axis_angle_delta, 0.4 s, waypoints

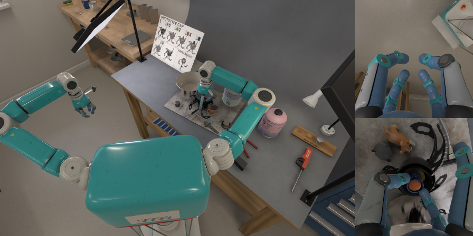R 468 -304 942, 0 1 -100, 44 90 1, 25, tips 0 -17 122, 75 0 122, 0 21 123, -80 0 121. L 418 331 995, 0 0 -100, 0 -100 0, 25, tips 0 19 123, 19 0 123, 0 -19 123, -19 0 123. Base. Camera -258 -107 1737, 61 -3 -79, -11 -99 -5

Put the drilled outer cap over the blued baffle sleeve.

right position: -0.5 -1.1 5.5; rotation: 0.05 0.26 -0.96 0.5; gripper: 4.3; thumb: 0.0 -1.2 0.1; index: 1.0 0.0 -0.5; middle: 0.0 0.7 0.0; ring: -1.0 0.0 -0.6
left position: 0.0 0.0 0.0; gripper: 2.6; thumb: 0.0 0.0 0.0; index: 0.0 0.0 0.0; middle: 0.0 0.0 0.0; ring: 0.0 0.0 0.0
base: 0.0 0.0 0.0
